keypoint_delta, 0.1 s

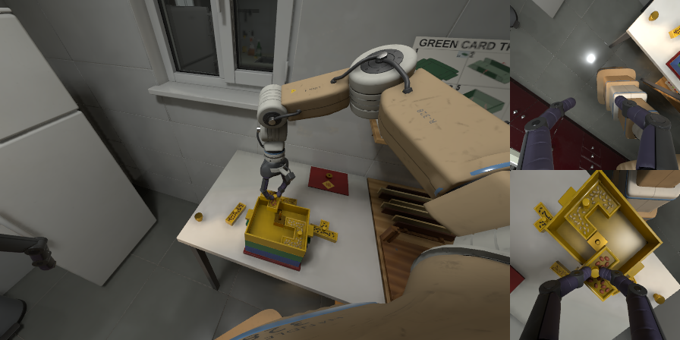R 69 475 383, 8 99 -15, -90 1 -44, 9, tips 0 -13 145, 0 12 146. L -379 314 93, 0 100 0, 90 0 44, 59, tips 0 38 146, 0 -38 146. Base. Head -26 43. Camera 1480, 0 68 73, 100 0 0

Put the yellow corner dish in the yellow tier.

R489522491496497486513497492t500513494i500479490 L499500500504501502496501498t500500500i500500500 B500500500
